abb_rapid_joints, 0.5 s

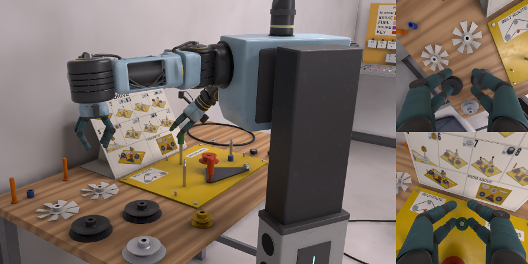R joints 78 16 -101 94 48 -45 136, 504 112 143, 42 49 -76, 76 -66 0, 17, tips 19 -17 131, 19 17 131, -19 17 131, -19 -17 131. L joints 93 110 -98 125 -94 86 -74, 305 451 201, 0 0 -100, 0 -100 0, 33, tips 19 25 131, 19 -25 132, -19 -25 132, -19 24 132. Torso joints 781. Base. Camera -880 662 608, 87 -40 -30, -41 -91 2
T_ROB_R: MoveAbsJ [77.8,15.8,-100.9,93.7,48.4,-44.6,136.3], vmax, fine, tool0;
T_ROB_R: g_MoveTo 17.5;
T_ROB_R: Set_thumb [18.6,-16.6,130.6];
T_ROB_R: Set_index [18.6,17.1,131.0];
T_ROB_R: Set_middle [-18.6,17.4,131.5];
T_ROB_R: Set_ring [-18.6,-17.0,131.2];
T_ROB_L: MoveAbsJ [92.8,110.0,-97.6,125.5,-93.8,86.5,-74.4], vmax, fine, tool0;
T_ROB_L: g_MoveTo 33.3;
T_ROB_L: Set_thumb [18.6,24.6,131.4];
T_ROB_L: Set_index [18.6,-24.9,131.6];
T_ROB_L: Set_middle [-18.6,-24.9,131.6];
T_ROB_L: Set_ring [-18.6,24.5,131.5];
Set_torso [781.5];
Set_base [0.0,0.0,0.0];

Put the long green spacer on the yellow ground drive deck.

T_ROB_R: MoveAbsJ [69.1,12.5,-104.2,84.0,40.0,-37.4,137.6], vmax, fine, tool0;
T_ROB_R: Set_thumb [18.6,-17.4,130.9];
T_ROB_R: Set_index [18.6,17.0,131.1];
T_ROB_R: Set_middle [-18.6,5.4,127.5];
T_ROB_R: Set_ring [-18.6,-5.0,127.2];
T_ROB_L: MoveAbsJ [92.8,110.0,-97.6,125.4,-93.7,86.5,-74.4], vmax, fine, tool0;
T_ROB_L: g_MoveTo 33.0;
T_ROB_L: Set_thumb [18.6,24.8,131.5];
T_ROB_L: Set_index [18.6,-24.2,131.1];
T_ROB_L: Set_middle [-18.6,-24.2,131.1];
T_ROB_L: Set_ring [-18.6,24.2,131.1];
Set_base [-0.1,-0.1,0.0];
